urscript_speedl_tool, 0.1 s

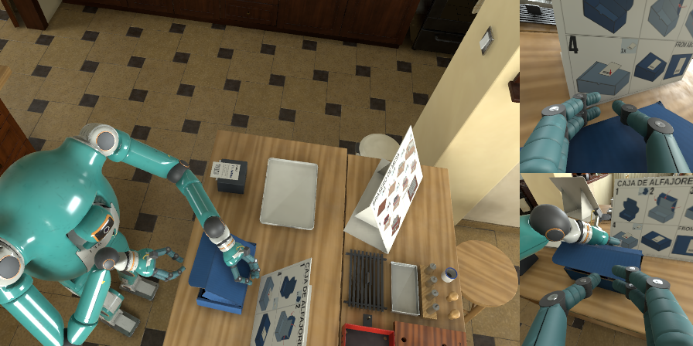R -200 1373 503, 85 51 13, 14 2 -99, 16, tips 0 -17 145, 12 16 147, -12 16 147. L 43 1490 502, 57 61 -55, -54 -22 -81, 16, tips 0 17 145, 12 -16 146, -12 -16 146. Base. Camera 2356, 4 84 53, 100 -5 0

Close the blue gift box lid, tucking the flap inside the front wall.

speedl(in_tool([0.070, -0.139, 0.086, 0.07, -0.48, -0.08]), a=5) # right
rq_move(224) # right
set_thumb([0.000, 0.000, 0.000]) # right
set_index([0.000, 0.000, 0.000]) # right
set_middle([0.000, 0.000, 0.000]) # right
speedl(in_tool([0.000, 0.000, 0.000, 0.00, 0.00, 0.00]), a=5) # left
rq_move(223) # left
set_thumb([0.000, 0.000, 0.000]) # left
set_index([0.000, 0.000, 0.000]) # left
set_middle([0.000, 0.000, 0.000]) # left
set_base([0.000, 0.000, 0.00])
